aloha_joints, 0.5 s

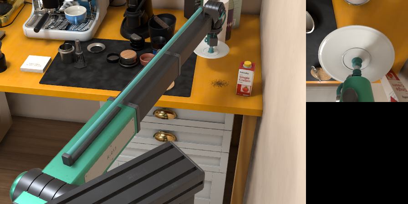R joints 63 92 262 262 0 -92 -32, 498 -898 76, 0 0 -100, -53 -85 0, 0. Torso joints 576. Camera -648 190 1043, 65 -45 -61, -58 -82 -1
[1.108, 1.614, 0.262, 0.262, 0.001, -1.613, -0.552, 0.00, 0.576]

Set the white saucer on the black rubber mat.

[1.003, 1.624, 0.229, 0.229, 0.002, -1.623, -0.447, 0.00, 0.576]
